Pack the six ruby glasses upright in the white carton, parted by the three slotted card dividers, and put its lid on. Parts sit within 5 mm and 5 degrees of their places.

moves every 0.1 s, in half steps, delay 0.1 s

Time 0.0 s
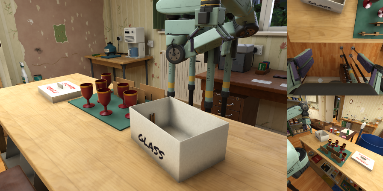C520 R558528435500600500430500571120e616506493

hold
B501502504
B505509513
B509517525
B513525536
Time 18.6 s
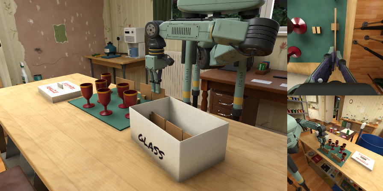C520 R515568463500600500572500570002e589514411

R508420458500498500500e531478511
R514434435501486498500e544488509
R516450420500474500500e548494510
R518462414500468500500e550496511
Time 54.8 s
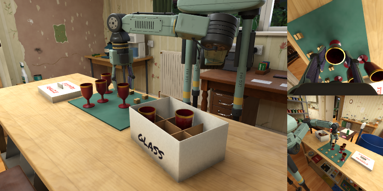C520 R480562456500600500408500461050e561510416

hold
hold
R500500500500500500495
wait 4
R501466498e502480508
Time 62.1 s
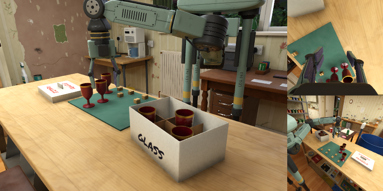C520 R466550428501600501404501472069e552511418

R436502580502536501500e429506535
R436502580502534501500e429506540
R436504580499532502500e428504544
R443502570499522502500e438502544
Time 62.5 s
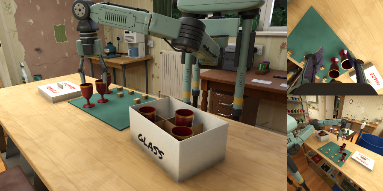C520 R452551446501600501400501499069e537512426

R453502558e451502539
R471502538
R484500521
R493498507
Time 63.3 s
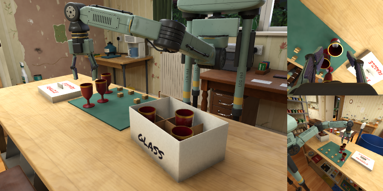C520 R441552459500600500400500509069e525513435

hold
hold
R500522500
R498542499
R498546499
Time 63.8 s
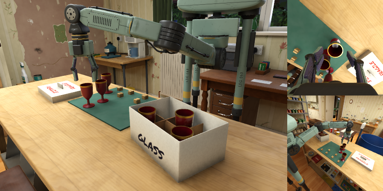C520 R440556459500600500400500510069e525515434

R500536500500498500495
R500524500
R500516500500500500500
hold
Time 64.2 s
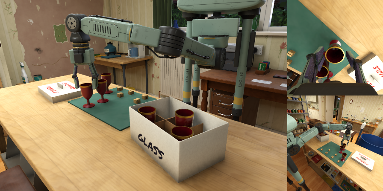C520 R440562459500600500400500509064e525518432

hold
R500500500500500500483
Re504492500
hold
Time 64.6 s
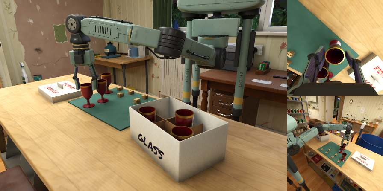C520 R440562459500600500400500509058e525518432

hold
hold
hold
R500466500500500500496
R506434494
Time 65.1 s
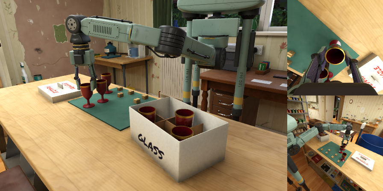C520 R440562459500600500400500509050e525517432

R523424472500502500500
R542436446500506500500
R554450428500514500500e558474466
R561462425500524500500
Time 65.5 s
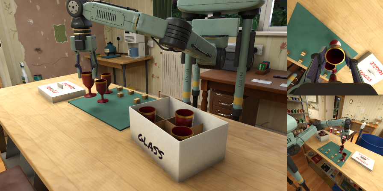C520 R447547451499600500401499513050e530512431

R562468423501530498500
R561470420501530498500
R561472420500530500500e560494470
R564472420498530499500e560492474
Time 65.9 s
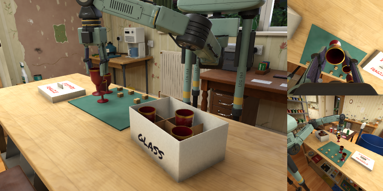C520 R460540434499600501406499533050e543510423

R564474420498530499500e558498476
R563480422500530500500e553502477
R563484417500530500500e552504479
R565486418498530499500e550504482
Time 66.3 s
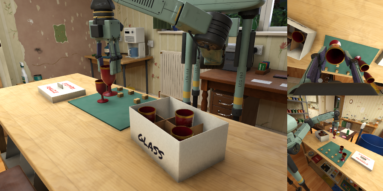C520 R474535417499600501416499554050e556509417

R564490420498530499500e555492488
R566492416498530499500e559486493
R565494418500530500500e549490494
R565498418500530500500e548502493
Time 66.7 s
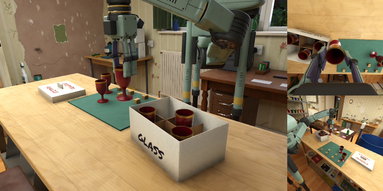C520 R489533399499600500430500572050e569508414

R563500417500530500500e539508492
R563500417498528499500e533508493
R555500430498518499500e524502496
R545500446
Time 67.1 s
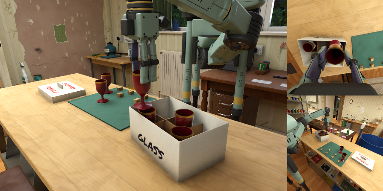C520 R503533382499600501447499585050e578510413

R528500464498502499500
R515500481
R505500492
hold
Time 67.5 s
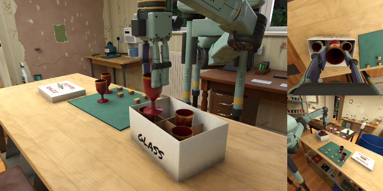C520 R508533375500600500448500586050e581510413

hold
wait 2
R522514495e529492502
R540532490e549494501
R532558492e549520494
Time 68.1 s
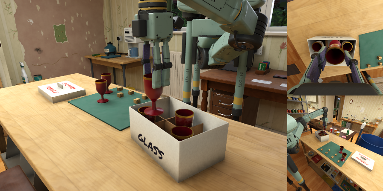C520 R510534374500600500449500586050e583509413

R511580498e530538486
R500586500e523542486
R500574500e516536489
R502556501
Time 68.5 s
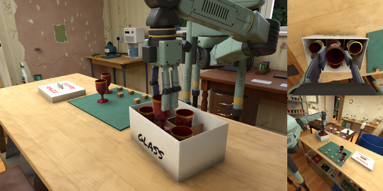C520 R514549373500600500449500586050e591516411

R502542501
R500532500
R500528500
R500522500
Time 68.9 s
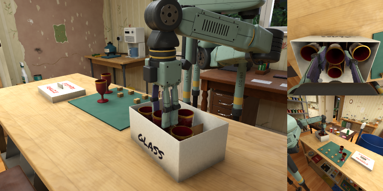C520 R514560373500600500448500586050e594521410

R500512500
R500504500
hold
hold
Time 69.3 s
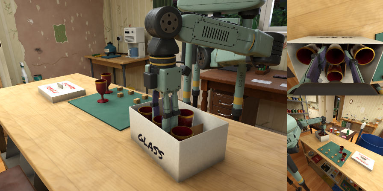C520 R514563373500600500448500586050e594523409

R500502500500500500510
R500496500500500500509
R500470500
R498438503500500500515e486464507
R489420521e479454510
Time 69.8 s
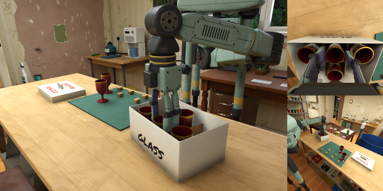C520 R514560373500600500448500586059e594522409

R474422543500502500500e476456511
R460448565500504500500e474468507
R452476578500508500500e473482504
R449494586501512498500e472492503
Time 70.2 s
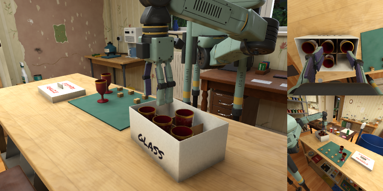C520 R508545382500600500450500586069e589513412

R447498589501514498500e467494503
R446498591502516501500e463494502
R448500588502516501500e460494503
R448502588502518501500e455496504
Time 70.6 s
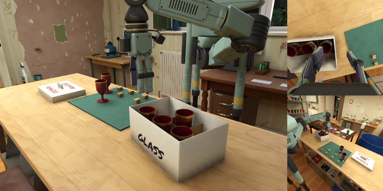C520 R497544401500600500459500591069e582512412

R447502589500516500500e451496506
R447504589500516500500e447494508
R447508589502518501500e444496509
R449510586502516501500e443500511
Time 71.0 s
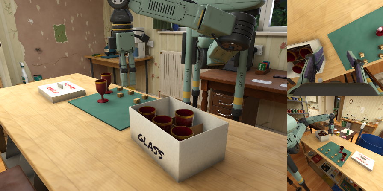C520 R485545420500600500470501595069e571510413

R447512589502516501500e438500515
R447512589500516500500e436500518
R448512588500516500500e434500521
R449512586502516501500e433500526
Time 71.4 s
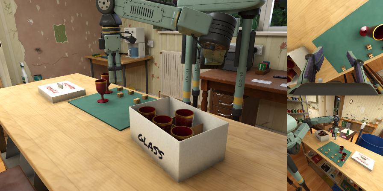C520 R474547440500600500482500598069e558510417

R447512589502516501500e430500531
R447510589502516501500e429502535
R449510586500514500500e433502538
R457510574499510502500e441502536
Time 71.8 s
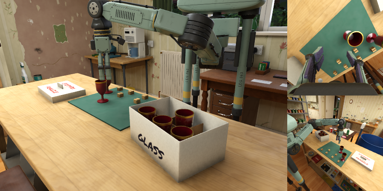C520 R462550458501600500494500600069e542510423

R465508558e457500529
R478506538e473500520
R486502522502500501500
R495500508
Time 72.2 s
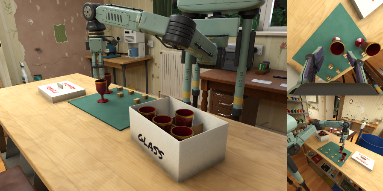C520 R454551472500600500499500600069e532510430

R498500503
hold
hold
hold
R500522500
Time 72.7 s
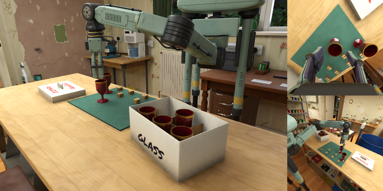C520 R453552473500600500499500600069e531510430

R500542500
R500546500
R500536500500500500495
R500524500
